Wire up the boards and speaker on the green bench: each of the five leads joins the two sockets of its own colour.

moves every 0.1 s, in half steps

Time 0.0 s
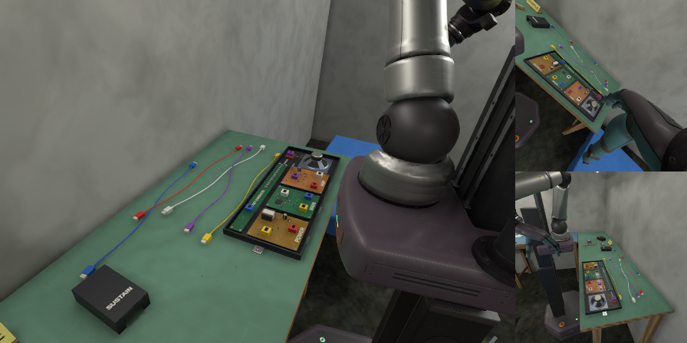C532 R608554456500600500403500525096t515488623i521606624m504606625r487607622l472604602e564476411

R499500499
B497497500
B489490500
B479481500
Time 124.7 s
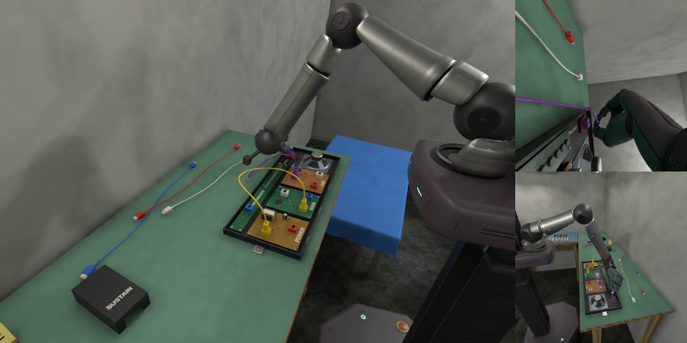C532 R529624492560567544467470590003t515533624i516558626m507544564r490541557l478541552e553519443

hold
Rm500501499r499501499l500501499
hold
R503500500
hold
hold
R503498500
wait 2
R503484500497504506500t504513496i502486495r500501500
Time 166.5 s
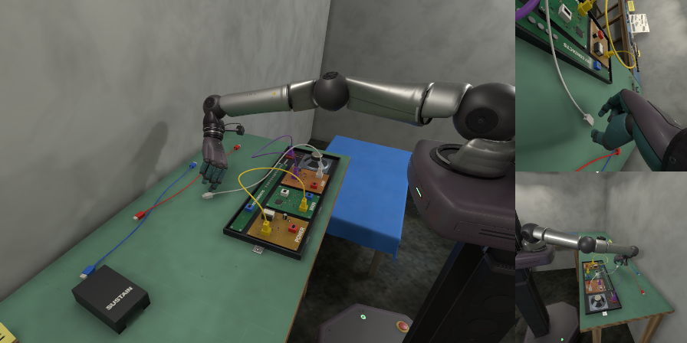C532 R467629436460588477550500413016t515525624i515569625m507543574r490540566l479539559e552559449

R520522495482506533500e577548554
R517528495483506532500
R512530495488504525500
R507528496
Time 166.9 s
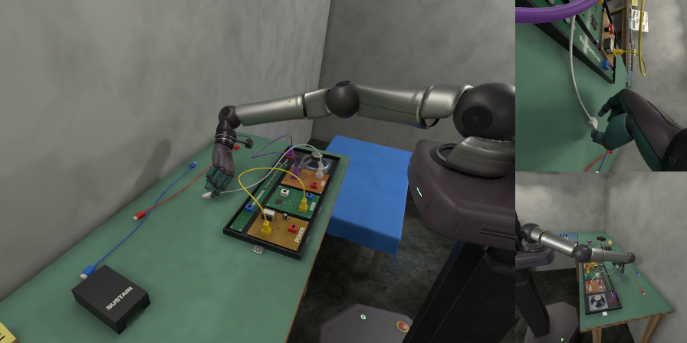C532 R469634435444578470547500412016t515525624i515569625m507543574r490540566l479539559e564567456

R503522497
hold
hold
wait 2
Rt500504500i500495500
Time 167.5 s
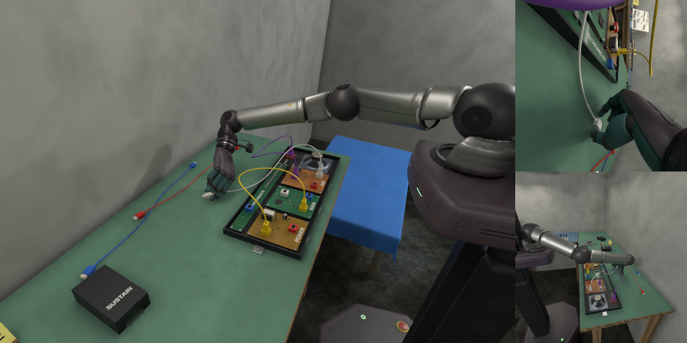C532 R469636435443577470547500412016t515525624i515569625m507543574r490540566l479539559e564569456

hold
Rt500504500i500495500
Rt500503500i500495500
Rt500503500i500495500
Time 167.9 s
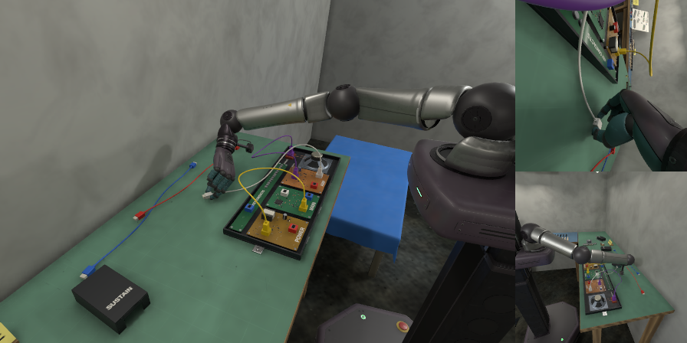C532 R469636435443577470547500412008t515530624i515563626m507543574r490540566l479539559e564569456

Rt500503500i500495500
Rt500503500i501494500
Rt501500500i500497499
Rt501506498i502492497m500500499r500500499l500500499
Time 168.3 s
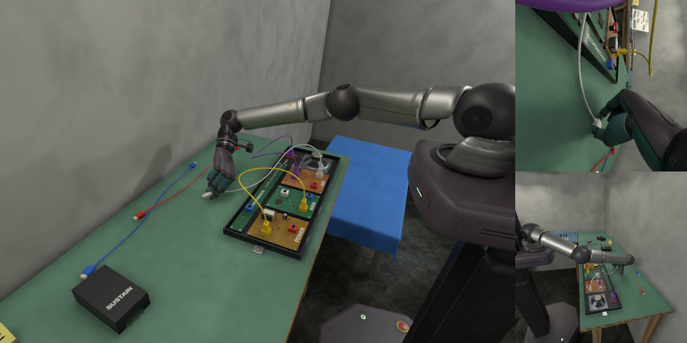C532 R469636435443577470547500412005t515531624i515560626m507543574r490540566l479539559e564569456

R503500500t501514496i502487495m500500497r500500497l500500497
Rt501513496i502489496l501500497
Rt501507498i501494498m500500497r500500497
R501494499m500500497r500500497l501501498
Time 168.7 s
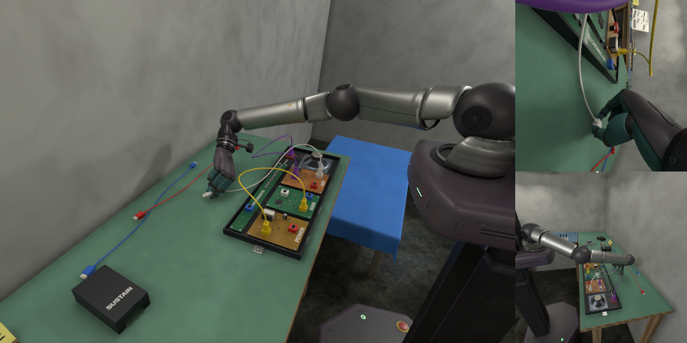C532 R469636435443577470547500412004t515532624i516558625m507543571r490540563l479539556e564569456

R501484499m500500497l500500498
R501468499m500500497r500500497l500500498
R501448499m500500497l500500498
R503448497
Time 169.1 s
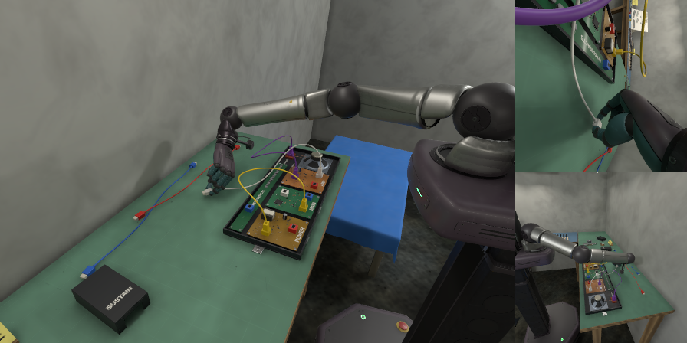C532 R469632435444577470547500412004t515532624i516559625m507544567r490540559l479540554e565567458

R501464499m500500497r500501498l500501498
hold
R501494499
Rm500501499r500501499l500501499
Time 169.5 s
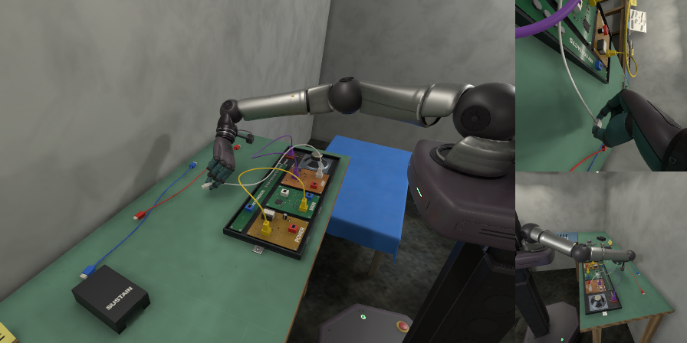C532 R469627435444577470547500412004t515532624i516559625m507544565r490541557l478541552e566564459

hold
hold
R506488500503494497500
R511474500505488493500
R521450499511474485500
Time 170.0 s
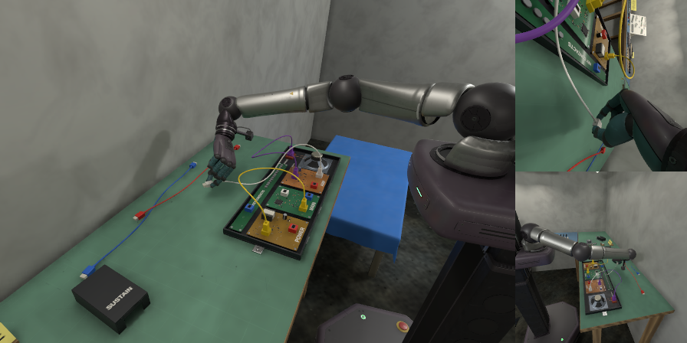C532 R470625435447579469551501414005t515532624i516559625m507545564r490542557l478541551e565563458

R530430500518462478500
R535418500525452474500t501508498i501492497m500500499r500501499
R537420499531448474500t501510498i501490497
R538428497536446477500t501511497i502489496
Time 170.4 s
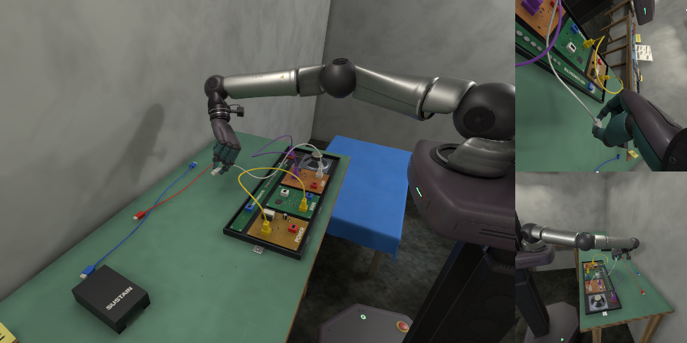C532 R476612436467589469573503432004t515532624i516558625m507545563r490543556l478541551e557551454

R540436496539446480500t501513496i502487496
R543440496542444483500t501515495i502485494
R543442496542444483500t502516495i503484494
R543444496542444483500
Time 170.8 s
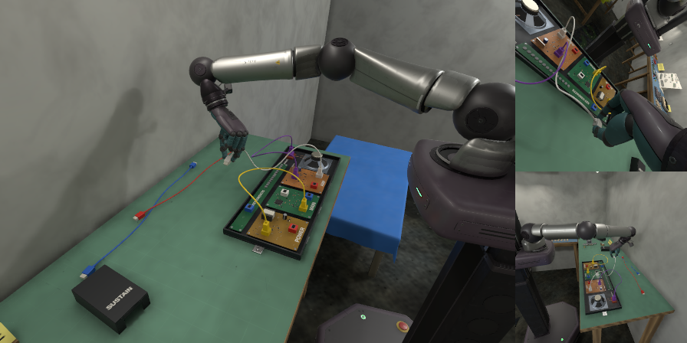C532 R484603436485598485592508461004t515533624i517558625m507545563r490543556l478541551e552538449

R541444495540444485500e483412461
R541446495540444485500e486398453
R543446493540446485500e491388443
R546452493541446489500e498382436
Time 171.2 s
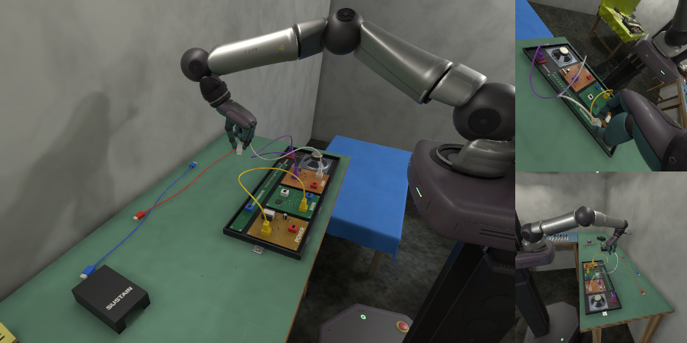C532 R491594436495600506600505496003t515533624i518558625m507545563r490543556l478541551e550522442

R550462495541446495500e512384440
R554476497541446503500t502511497i500489496
R558492498538448511500t502509498i500491497m500501499
R561502498536446518500t502507498i500492498
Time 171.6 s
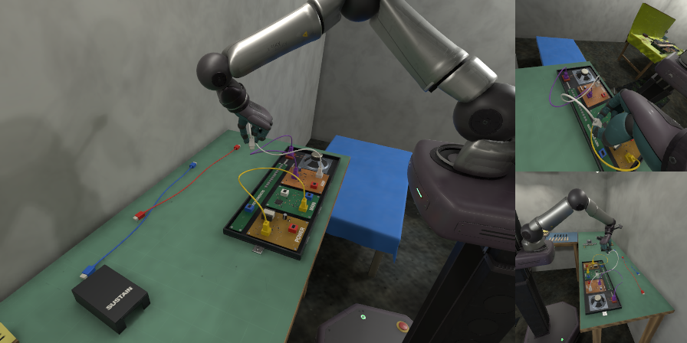C532 R500590436487595527596505529005t516532624i516558625m507545563r490543556l478541551e555503434

R564508498537446523500t502510497i501491497
R565510500536444524500t501511496i501489496
R564512498536446524500t501513496i502487495
R564514498534446523500t502515495i503485494
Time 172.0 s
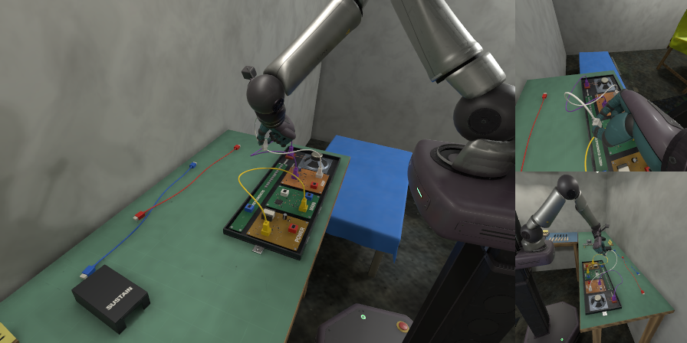C532 R509591437462584539580508560004t516533624i516558625m507546562r490543556l478541551e564490431

R564514498533446524500t501513496i502487495e528466483
R564516501533446524500t501515495i502486494e516480488
R562518503533448524500t502516495i503484494e497498494
R552534501529456520500t502511497i502489497e472526505
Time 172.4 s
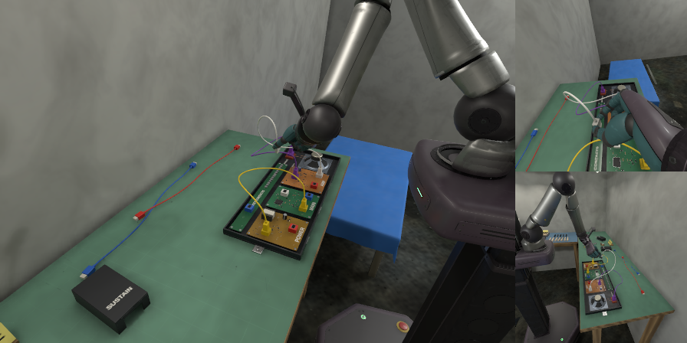C532 R519594437439569539556503583004t516533624i517558625m507546562r490543556l478541551e567486428

R538554497522466515500t501506498i501494498
R523580498511478509500
R511600498m500499501
R506610500i500493498
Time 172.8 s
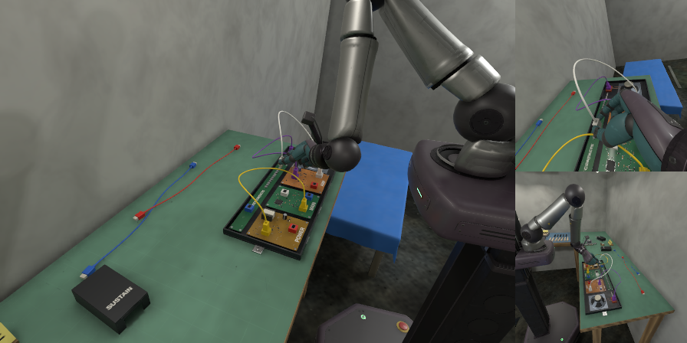C532 R522605437431563535545499589005t516532624i516559625m507545562r490543556l478541551e556498431

R503608500501500501500
R504586499
R504558499
R503530500
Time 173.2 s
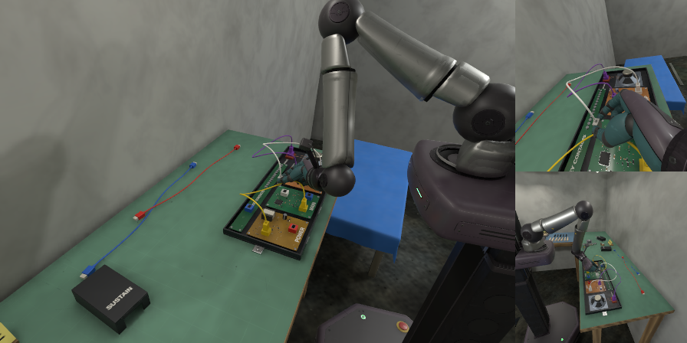C532 R522622437430562536545499589004t516532624i516559625m507545563r490543556l478541551e546515433

R503512500
hold
hold
hold
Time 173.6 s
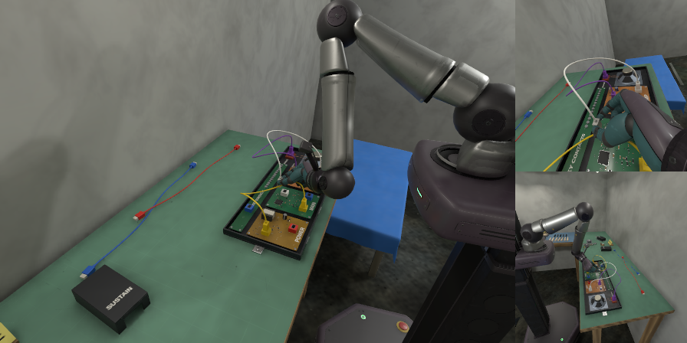C532 R522623437430562536545499589004t516532624i516559625m507545563r490543556l478541551e545517433

hold
hold
hold
hold
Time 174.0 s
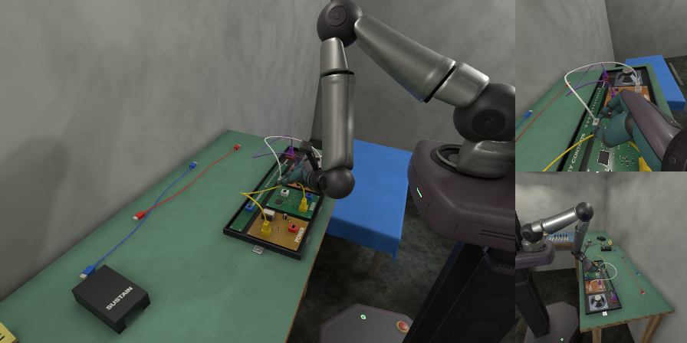C532 R522623437430562536545499589004t516532624i516559625m507545563r490543556l478541551e545517433

hold
hold
hold
hold
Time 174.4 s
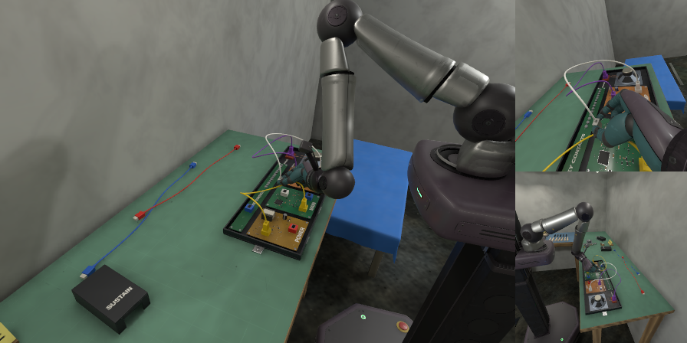C532 R522623437430562536545499589004t516532624i516559625m507545563r490543556l478541551e545517433

R501514501504496502500
R501526501507494499500t500506499r499500501e483540499
R501524501499496484500t500505499m500500501l501500501
R500508500489500467500r500500501
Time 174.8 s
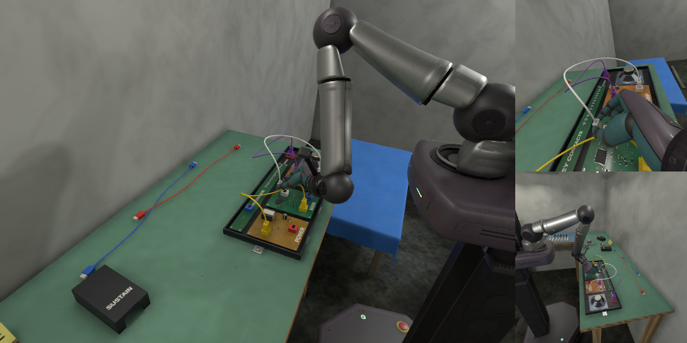C532 R522627437433565535543496590005t516532624i516559625m507544564r490543557l478541552e544520433

R500496500479502454500m500500502
R500492500477504448500i501494498r500500501l500500501
R500492500474504445500
R497492500474504445500t500505499
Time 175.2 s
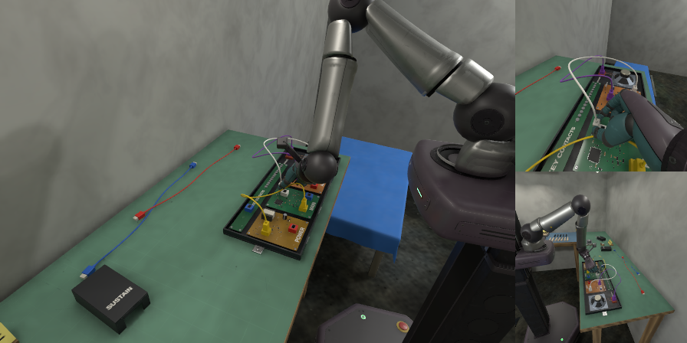C532 R523627437457587526544495590005t516531624i516558625m507544565r490543558l478541553e550509434

R496494501472502447500t500506499e538464514
R494494503472502447500t500505499
R493496504472502447500l501499501
R493496504474502451500m499500501
